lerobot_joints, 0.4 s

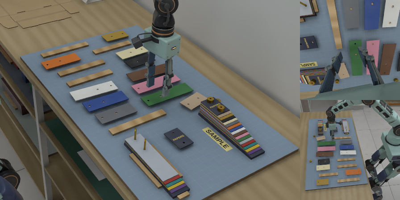R joints 10 45 -14 88 13 48 -38, 552 -190 91, -1 0 -100, -16 99 0, 55. Torso joints 397. Base. Camera -142 -1113 894, 47 65 -60, 83 -55 5
{"j1.pos": 10.4, "j2.pos": 45.4, "j3.pos": -14.0, "j4.pos": 88.4, "j5.pos": 13.1, "j6.pos": 48.1, "j7.pos": -38.3, "grip.pos": 40, "t1.pos": 396.8, "forward.pos": 0.0, "left.pos": 0.0, "turn_left.pos": 0.0}

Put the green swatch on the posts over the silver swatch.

{"j1.pos": 5.8, "j2.pos": 49.0, "j3.pos": -17.0, "j4.pos": 86.1, "j5.pos": 17.1, "j6.pos": 47.5, "j7.pos": -28.5, "grip.pos": 40, "t1.pos": 395.9, "forward.pos": -0.1, "left.pos": -0.1, "turn_left.pos": 0.0}
